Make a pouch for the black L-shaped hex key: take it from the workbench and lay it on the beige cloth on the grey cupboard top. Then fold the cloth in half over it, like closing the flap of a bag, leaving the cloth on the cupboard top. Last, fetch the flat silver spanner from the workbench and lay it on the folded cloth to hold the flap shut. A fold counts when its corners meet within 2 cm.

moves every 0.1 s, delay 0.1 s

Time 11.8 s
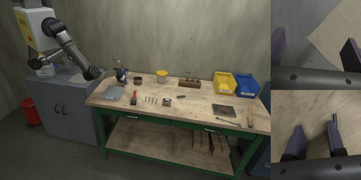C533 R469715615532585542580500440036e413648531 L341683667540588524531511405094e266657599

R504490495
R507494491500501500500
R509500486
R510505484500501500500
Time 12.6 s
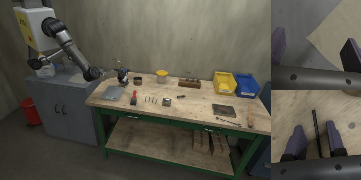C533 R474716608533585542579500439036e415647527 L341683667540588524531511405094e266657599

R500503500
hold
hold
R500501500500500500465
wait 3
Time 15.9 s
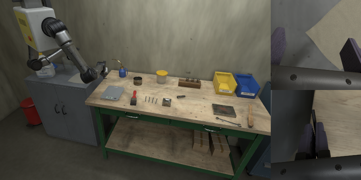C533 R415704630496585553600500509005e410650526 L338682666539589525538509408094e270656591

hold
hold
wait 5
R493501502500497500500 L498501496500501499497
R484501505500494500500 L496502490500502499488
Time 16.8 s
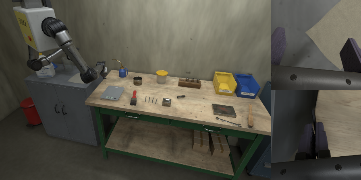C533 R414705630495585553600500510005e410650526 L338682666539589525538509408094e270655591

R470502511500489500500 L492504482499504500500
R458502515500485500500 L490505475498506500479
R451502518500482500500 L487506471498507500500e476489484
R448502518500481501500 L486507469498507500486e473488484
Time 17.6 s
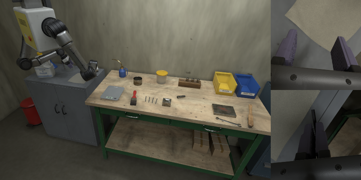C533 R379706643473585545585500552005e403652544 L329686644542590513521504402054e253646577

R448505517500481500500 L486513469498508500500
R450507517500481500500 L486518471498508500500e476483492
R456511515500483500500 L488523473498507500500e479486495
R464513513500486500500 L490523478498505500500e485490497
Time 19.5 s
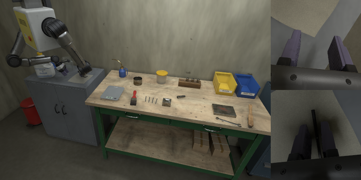C533 R349716653458585532560500580020e391652564 L321698627543590503507500400048e241638573

R500492500
R501485497500500500507 L501501500
R502478492e508502487 L502502499
R505480482500500500506 L504505498
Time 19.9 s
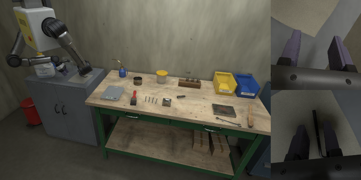C533 R349712652458585532560500580030e394652561 L321699627543590503507500400048e242638573

R507488468499500499500 L507509497
R510496457498500498505 L510512497
R511501450 L512513496
R511503449499499498505 L511514497
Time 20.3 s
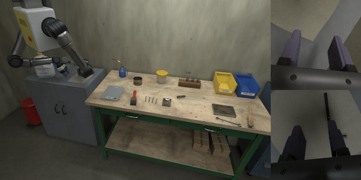C533 R352707641459586531560500580041e399653551 L324702626543590503507500400048e244639572

R510503450498499498500 L511514497
R509502458 L509512497
R507502470499500499500 L507508498
R504502484 L503504499
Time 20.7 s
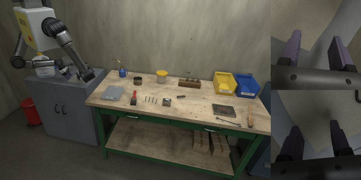C533 R357708619461587529559500581046e406652531 L329708624544590503507500400048e249642572

R500501494 L501502500
R500500499500500500503
hold
hold
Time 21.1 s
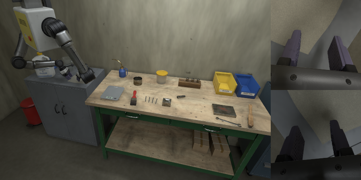C533 R357708616461588529559500581046e406652529 L329709624543590503507500400048e250642572

hold
R500500500500500500503
R500500500500500500503
R500500500500500500503
hold
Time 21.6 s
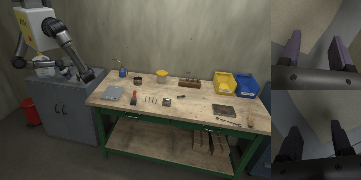C533 R357708616461588529559500581049e406652529 L329709624543590503507500400048e250642572

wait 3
R499503500500500500493 L500503501501501500494
R499508500501500499480 L499507501502501500481
R498513501503500498500 L499513501503500500500
R499517500503501498477 L499517500504500500478
R499516500502501498500 L500516500e500502504
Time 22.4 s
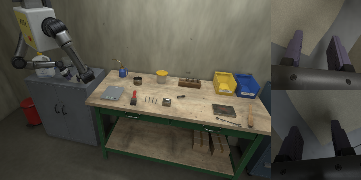C533 R356712617463588531559497580042e404653529 L329712624543590505506503400034e251642572

R500513500 L500513501502501500500
R499509501501500500500 L499509502
R500506500501500500495 L500505500500500500495
R501503500 L500503500
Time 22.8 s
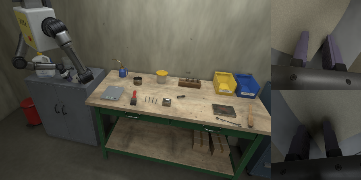C533 R356717617464587532560495580023e402653529 L329717624544590507505505400023e250643574

R503503503500500499494 L500503504500500500495
R503503504 L500503505
R505503507501500499493 L500503506501500500493
R505502507 L500503507
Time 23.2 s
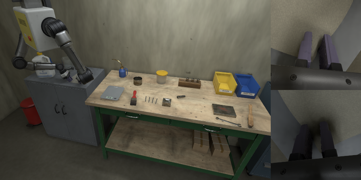C533 R356717617464588532560495580012e403653530 L329717625544590507505505400012e250644575

R503503504501500500497 L499503504500500500497
R502502502500500500500 L499503503
R502502501500500500495 L499503502
R502503502 L499503503
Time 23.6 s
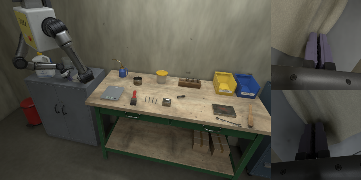C533 R357717619464587533560494580002e403653531 L329717627544590507505505400003e250644576

R503503502 L499503503
hold
R502503501
hold
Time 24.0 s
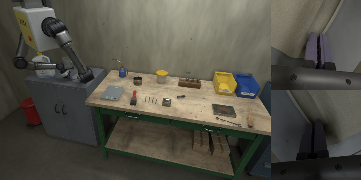C533 R358717619464587533560494580002e403653531 L329717628544590507505505400003e250644576

L499503501
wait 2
R502498501499500500500 L499498502499500501500
R503492503498500501500 L500492504498500501500
R504482508497500502500 L502482508498500501500
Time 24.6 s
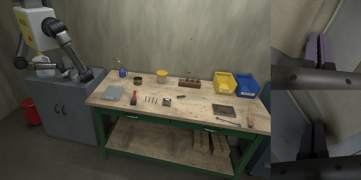C533 R358716619464587532560495580002e404653532 L329716628543590506505504400003e251645577

R505474513497500502500 L503475513497500501500
R507472518498500502500 L505473518e501506512
R509474524 L506475523499500502500e504509516
R509479528500500501500 L507480528501500502500e508511519
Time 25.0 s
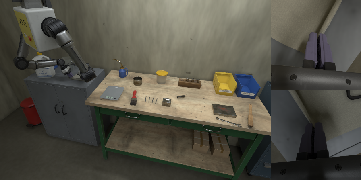C533 R360706625461587530560499580002e407651538 L331706634543590504505501400003e251647581

R510483531 L509485531501500502500e512512522
R511490532500500501500 L509491532502500502500e514513525
R512496534501500501500 L510497533502500502500e514513526
R511504533 L509505533502500502500e515513527
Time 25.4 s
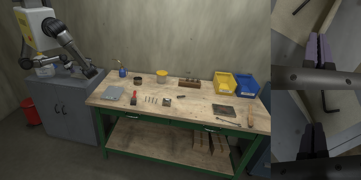C533 R363701636460586530560500580002e408650546 L334701645540591505505503400003e255651588

R510510533501501501500 L509511533501500502500e515511527
R510517530 L509517530501500502500e514509525
R509521527 L508521527e513508523
R508521522501500500500 L506523521502500501500e511506518
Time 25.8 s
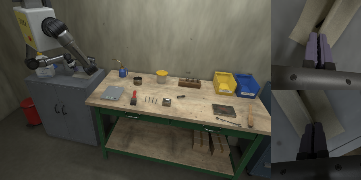C533 R367704650458585531560500580002e406648558 L338705658538592507505505400003e262656599

R506520517 L504521516e509504514
R504518511 L503518510e506502510
R503515507500500500500 L502515507
R502510504 L500511503
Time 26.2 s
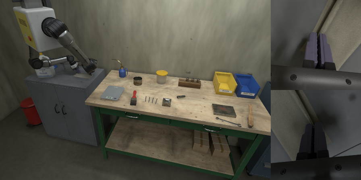C533 R369714658458585532560500580002e401647567 L341714666537592508505507400003e266658606

R502506502500500500511 L500507501500500501510
L500503501
R500501500
hold
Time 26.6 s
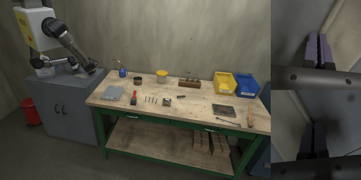C533 R370716659457585532560500580002e400647568 L341716667537593508505507400003e267658607

hold
hold
R500500500500500500504 L501500500500500500505
R501500501 L500500501
